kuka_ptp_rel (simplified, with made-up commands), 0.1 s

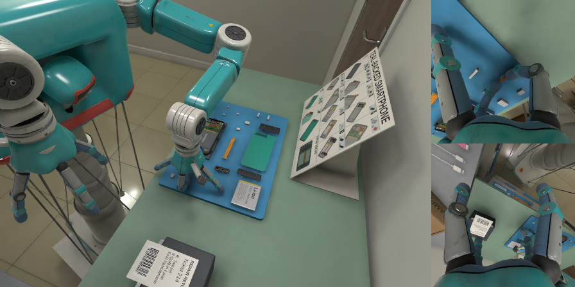R joints 88 54 -62 121 103 -97 -3, 356 -150 223, 0 0 -100, 0 100 0, 126, tips 0 -73 123, 72 0 123, 0 72 123, -72 0 123. L joints 73 37 -80 103 -104 80 7, 410 101 17, 1 0 -100, 28 -96 1, 15, tips 0 14 111, 96 0 109, 0 -14 111, -96 0 108. Torso joints 466. Camera 692 -221 592, -38 60 -70, 81 59 6

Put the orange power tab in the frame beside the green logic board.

L: GRIP(12.4)
L: SET_thumb({thumb_x 0.0, thumb_y -2.8, thumb_z -0.1})
L: SET_middle({middle_x 0.0, middle_y 1.7, middle_z -0.1})
